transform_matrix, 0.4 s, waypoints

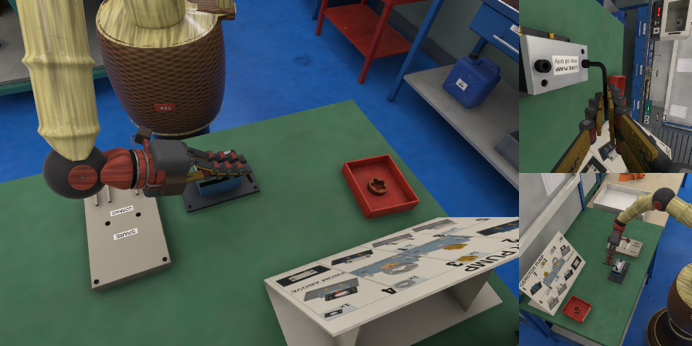R 567 192 119, -31 84 -44, -17 41 90, 5. Base. Camera 953 166 619, -59 11 -80, 11 99 5
matrix: -0.936 -0.169 -0.307 0.567 -0.350 0.409 0.842 0.192 -0.017 0.896 -0.443 0.119; gripper: 0.005
base: 0.000 0.000 0.000

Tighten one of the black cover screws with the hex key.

matrix: -0.986 -0.086 -0.143 0.568 -0.166 0.437 0.884 0.179 -0.014 0.895 -0.445 0.117; gripper: 0.000
